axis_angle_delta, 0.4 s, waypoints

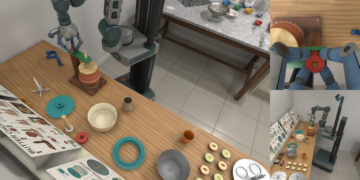R 439 31 250, 0 0 -100, -48 -88 0, 30, tips 0 -25 156, 25 0 156, 0 24 156, -24 0 157. Base. Camera 676 874 921, -42 -46 -79, -80 60 7

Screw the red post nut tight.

position: 0.0 0.0 0.0; rotation: 0.11 0.92 0.37 0.1; gripper: 3.9; thumb: 0.0 -0.5 0.0; index: 0.5 0.0 0.0; middle: 0.0 0.5 0.0; ring: -0.5 0.0 0.0
base: 0.0 0.0 0.0
